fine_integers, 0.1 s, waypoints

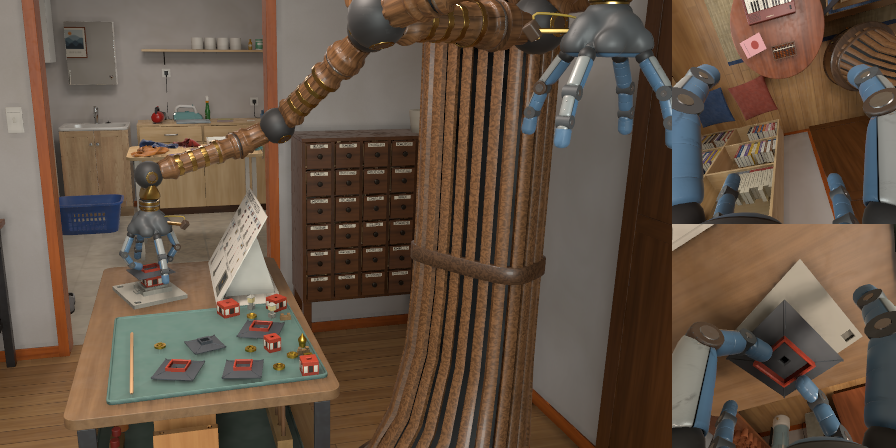R 482 -747 87, 1 -6 -100, 98 -18 2, 48, tips 0 -33 163, 115 0 177, 0 35 165, -116 0 177. L 472 563 607, 0 0 -100, 0 -100 0, 195, tips 0 110 179, 110 0 179, 0 -110 179, -110 0 179. Base. Camera 1467 984 721, -69 -67 -25, -70 72 1
48151,-74656,8714,23741,19769,-422,4766,0,-3260,16319,11546,6,17715,7,3466,16529,-11613,-7,17708,47164,56319,60724,-31415,3,4,19540,0,10977,17882,10985,0,17878,0,-10984,17878,-10984,0,17878,0,0,0

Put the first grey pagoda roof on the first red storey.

48137,-74719,8920,23657,19696,-598,3234,0,-2734,16003,11537,6,17722,3,2775,16180,-11665,-7,17693,47155,56349,60727,-31409,0,15,19540,0,10979,17881,10987,0,17877,0,-10987,17877,-10987,0,17877,-15,38,4
